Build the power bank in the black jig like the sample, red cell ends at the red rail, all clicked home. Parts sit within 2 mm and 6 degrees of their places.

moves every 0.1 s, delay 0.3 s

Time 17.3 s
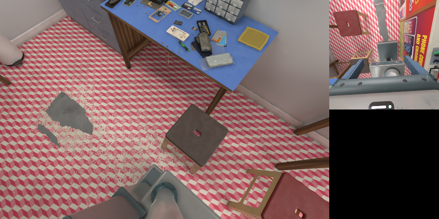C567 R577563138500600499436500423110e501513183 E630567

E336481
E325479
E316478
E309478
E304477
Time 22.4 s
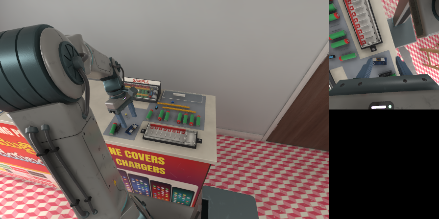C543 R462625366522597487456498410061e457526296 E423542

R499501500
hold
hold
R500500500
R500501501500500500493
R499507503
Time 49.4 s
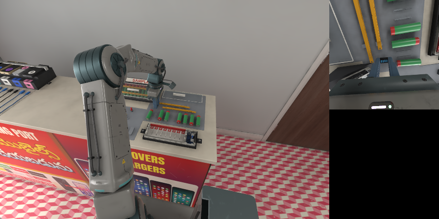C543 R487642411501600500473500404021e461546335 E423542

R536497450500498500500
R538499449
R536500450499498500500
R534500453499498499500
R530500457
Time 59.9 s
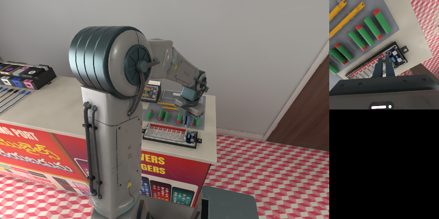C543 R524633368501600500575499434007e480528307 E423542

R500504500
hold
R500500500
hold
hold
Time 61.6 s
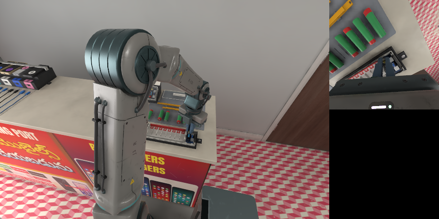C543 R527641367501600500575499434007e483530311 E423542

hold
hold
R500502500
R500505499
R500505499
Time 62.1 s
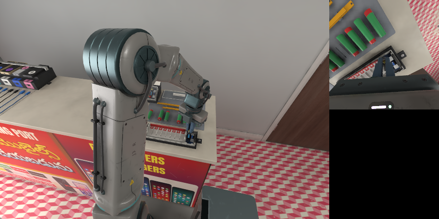C543 R527639367501600500575499434007e482529310 E423542

R500503500
hold
hold
hold
R500503499
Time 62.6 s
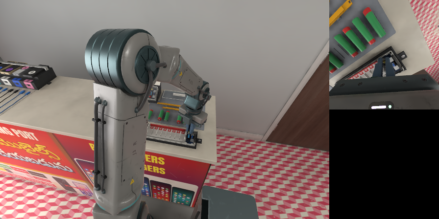C543 R527641367501600500575499434007e483530311 E423542

R500506499
R500508499
R499509498500500500500
hold
hold
R500505499
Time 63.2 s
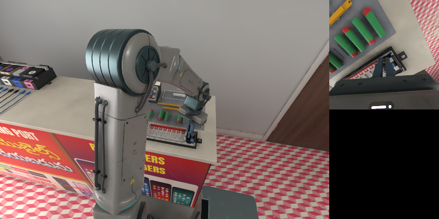C543 R527642367501600500575499434007e483530312 E423542

R500502500
R500500500
R500500500500500500510
R500500500500500500506
hold
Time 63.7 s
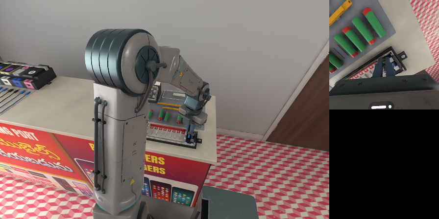C543 R527641366501600500575499434007e483530311 E423542

hold
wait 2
R500492501500501500500
R502484503500504500500
R507480510500515500500
R512483518500529500540
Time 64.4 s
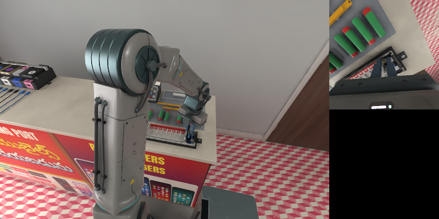C543 R527641366501600500575499434013e483530311 E423542

R517491526500540501540
R519497529500545501540
R518500527500542500527
R515501524500537500500
R512502518500529500500
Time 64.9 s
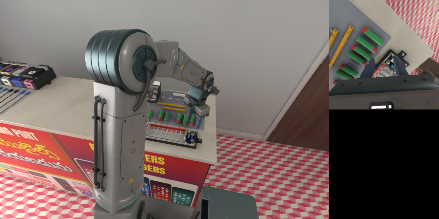C543 R531634373501600500546500411053e482531315 E423542

R510503514500522500500
R507504509500515500500
R504504505500509500500
R502503502
R500501501
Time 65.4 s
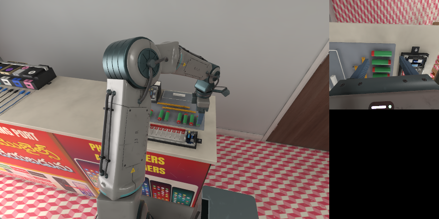C543 R539634384500600500488500401080e482539328 E423542

R499501500501500500500
hold
hold
hold
R500507499500500500493
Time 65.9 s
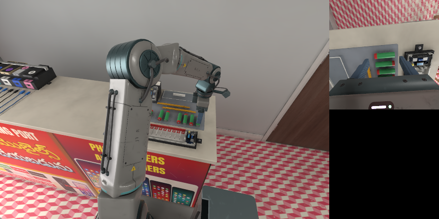C543 R540636386500600500479500402080e483541330 E423542

R501514499
R501516499
R500513499
R500507500
R500503500
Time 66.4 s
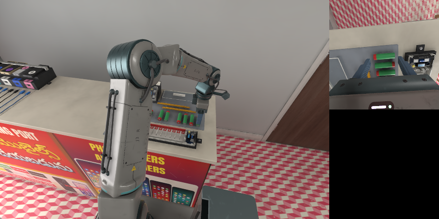C543 R540638386500600500479500402073e483541331 E423542

hold
hold
hold
R500500500500500500477
hold
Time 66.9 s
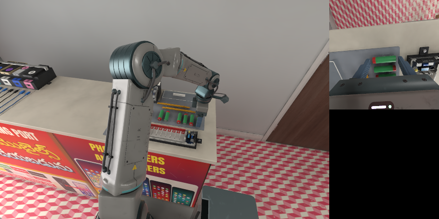C543 R540642385500600500479500402073e483542332 E423542

hold
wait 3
R499492500
R498483498
R490475489
R481474478
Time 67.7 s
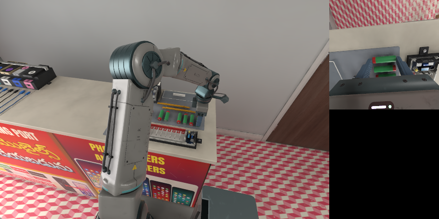C543 R540642385500600500479500402064e483542332 E423542

R471481468
R467492462499500499500
R468500464
R472502469
R478503475
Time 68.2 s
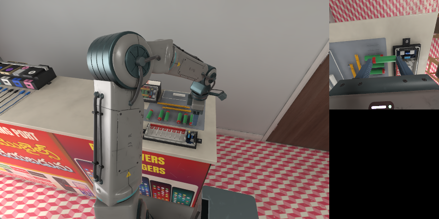C543 R531632376500600501479501402064e478534321 E423542

R483504481500500500500
R489505489
R495506494
R498505498
hold
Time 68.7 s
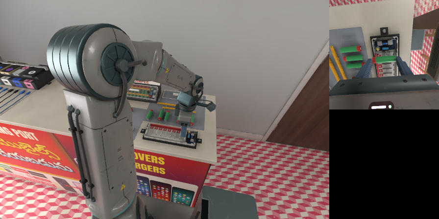C543 R519633362501600501479501402064e474526304 E423542

hold
hold
R501506501
R501512501
R501515501
R500514500e503503508
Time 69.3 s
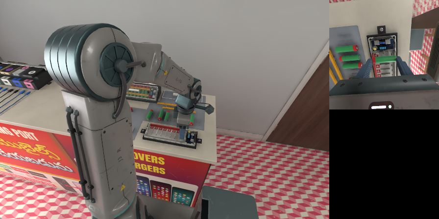C543 R518635361501600500479501402064e474526303 E423542

R500511500
R500509500
R500506500
hold
hold
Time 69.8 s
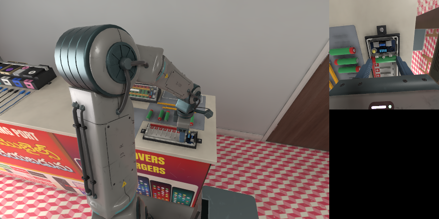C543 R519641362501600501480501402064e474528308 E423542

R500503500
R501501500500500500510
R501500500500500500505
hold
hold
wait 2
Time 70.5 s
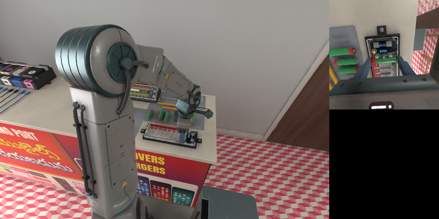C543 R519641361501600500480501402069e474528307 E423542

R500491502
R502483506
R510481520
R518487535500500501511
R523494544
R523499544
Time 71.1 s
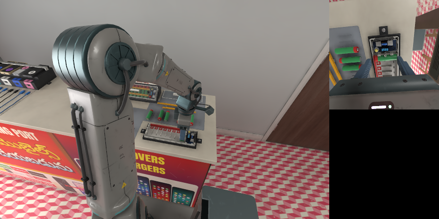C543 R519636363501600501479501402069e474527306 E423542

R519501536
R514503529
R510504519500500500500
R506504511
R502503505
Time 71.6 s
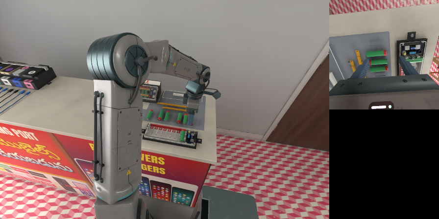C543 R530634383500600500479500402080e477536323 E423542

R500502501
hold
hold
hold
R500508499500500500493
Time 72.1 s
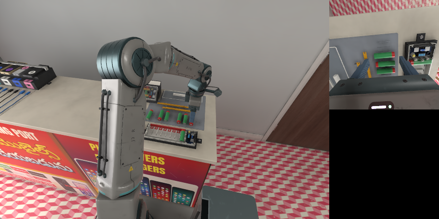C543 R532636388500600500479500402080e479539328 E423542

R501515499
R501516499
R501511500
R500507500
hold
hold
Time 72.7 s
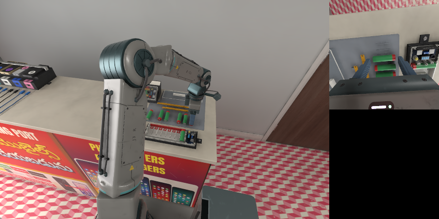C543 R532641387500600500479500402073e479541330 E423542

hold
R500500500500500500477
hold
hold
hold
hold
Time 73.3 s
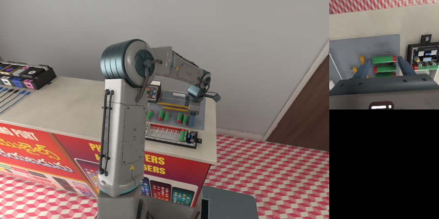C543 R532642387500600500479500402072e479541331 E423542

hold
R499491499
R499482498500496500500
R497473495501483500500
R494473491501469500500
R491481487500456500500
R488493486500449500500
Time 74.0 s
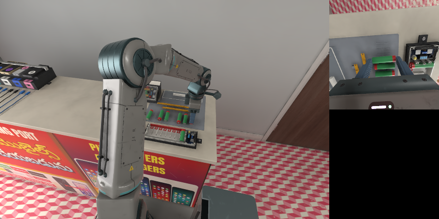C543 R532638387500600500484500401064e479540329 E423542

R488499486500445500500
R488500485500444500500
R488499484500444500500
R488500484500445500500
R489500485500445499500
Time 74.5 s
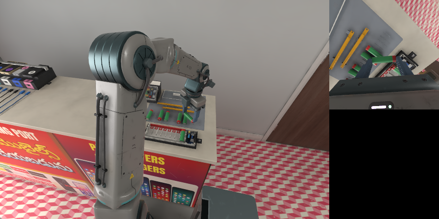C543 R527632380500600500563500422064e481533318 E423542

R489500485500444500500
R489499485500444500500
R488500485500445500500
R488500485500446500500
R489500486500447500500
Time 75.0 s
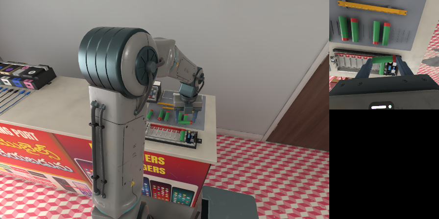C543 R521632372500600500599500510064e482528308 E423542

R491500487500452500500
R492501489500459500500
R493502491500467500500
R494503493500474500500
R496506495500483500500
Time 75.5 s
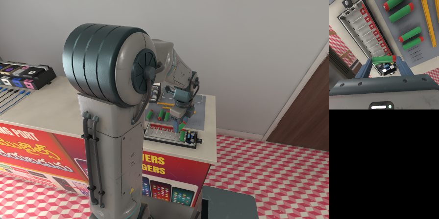C543 R515632365501600500553500585064e482525299 E423542

R498507498500490500500
R500506499
R500503500
hold
hold
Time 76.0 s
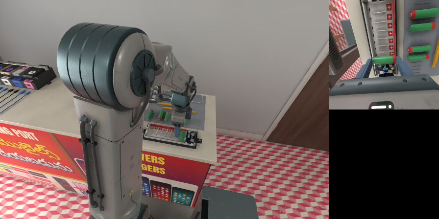C543 R513634363501600500521500598064e482525297 E423542

R500504500
R499509500
R499512500
R500511501e505502505
R500510500
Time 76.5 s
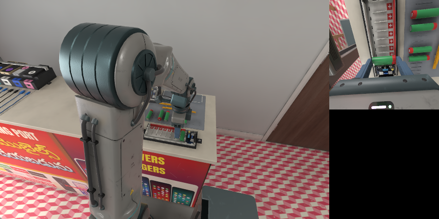C543 R513636363501600500521500598064e482525298 E423542

R500509499
R500509500
R500510500
hold
hold
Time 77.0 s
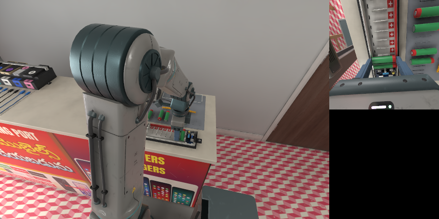C543 R513640363501600500521499598064e484526301 E423542

R500503500
R500500500500500500510
R500500500500500500505
hold
R500499500
hold
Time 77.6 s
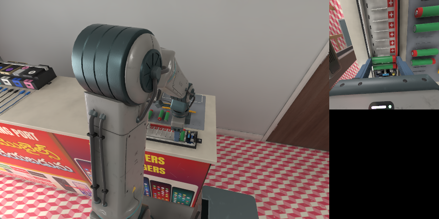C543 R513641363501600500521500598074e484526301 E423542

hold
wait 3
R500491501
R502483505
R509481520
R515485535500500500511
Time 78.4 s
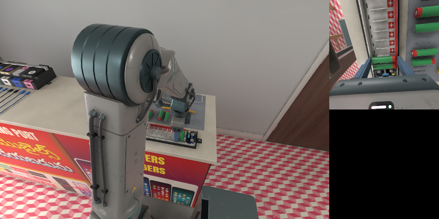C543 R513641363501600500521500598069e484526301 E423542

R519493545
R519498544500500501500
R516501537
R513502530
R508504520
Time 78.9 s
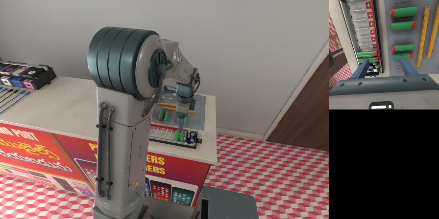C543 R518633375501600500521500598080e486528307 E423542

R505504512
R502503505
R500502501
hold
hold
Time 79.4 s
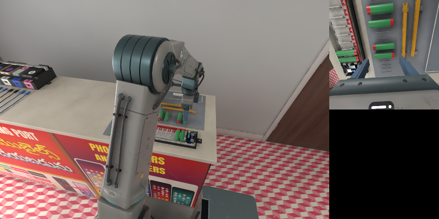C543 R524635389500600500521500598080e490535319 E423542

hold
R501508500500499500493
R502516499
R501518499
R500513500
R500507500
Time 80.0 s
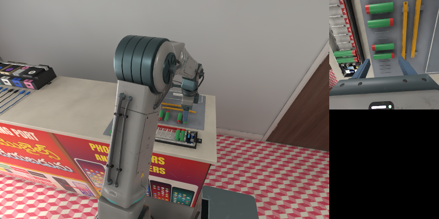C543 R524637389500600500520500598073e490535320 E423542

R500504500
hold
hold
hold
R500500500500500500477
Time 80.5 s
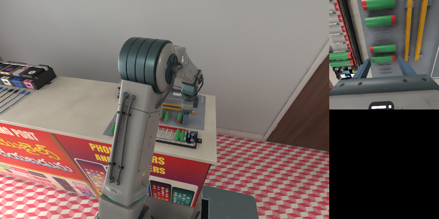C543 R524643389500600500520500598073e491537322 E423542

hold
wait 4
R500491500
R499483498
R493475489
R485473478
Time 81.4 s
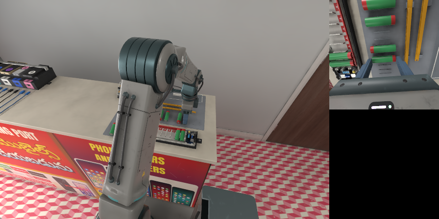C543 R524643389500600500520500598064e491537322 E423542

R478480467
R474491460
R475499462499500499500
R478502467
R483504474
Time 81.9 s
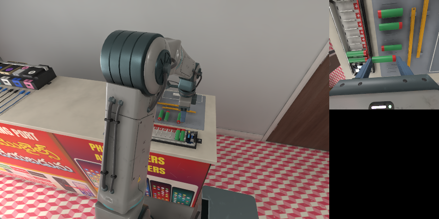C543 R520633383500600501520499598064e487530311 E423542

R487505480
R492505488
R495505494
R498505498
R500503500
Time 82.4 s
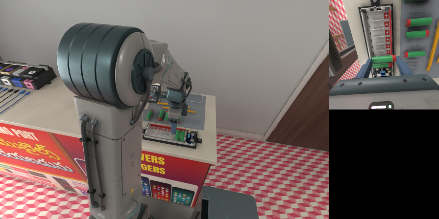C543 R510633366501600500520500598064e481525298 E423542

hold
hold
hold
R500505500
R500509501
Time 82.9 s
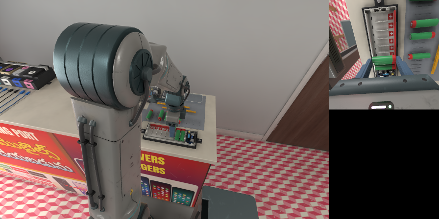C543 R508635364501600500520500598064e481525297 E423542

R500512501
R500511500
R500510499
R500511500
R500509501
R500507501
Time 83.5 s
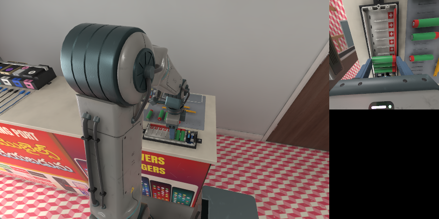C543 R508639364501600500520500598064e482525300 E423542

R500506501
hold
hold
R500503501
R500500501501500500510
R500500501501500500505
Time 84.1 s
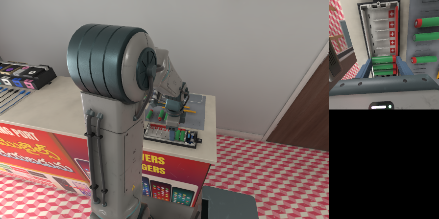C543 R508641364501600499520500598064e482526302 E423542

hold
hold
hold
hold
hold
R500490501
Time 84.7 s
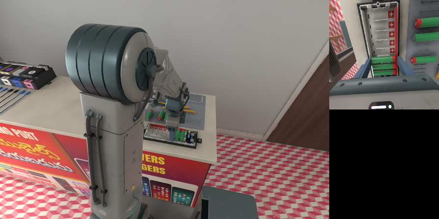C543 R508641364501600500520500598069e482526301 E423542

R502482505
R507480519
R512485535500501500511
R514492546
R514498546500500501500e514516535
R513501538
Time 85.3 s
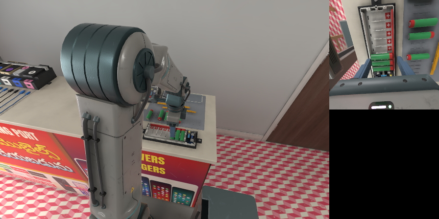C543 R509635367501600501520499598069e482526301 E423542

R511503530500500501500
R507503520
R503504511
R502503505
hold
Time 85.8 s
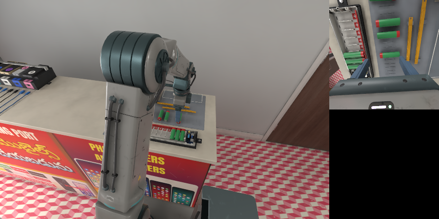C543 R516634388500600500520500598080e487533316 E423542

R500501500
hold
hold
R500500500
R500502500500500500493
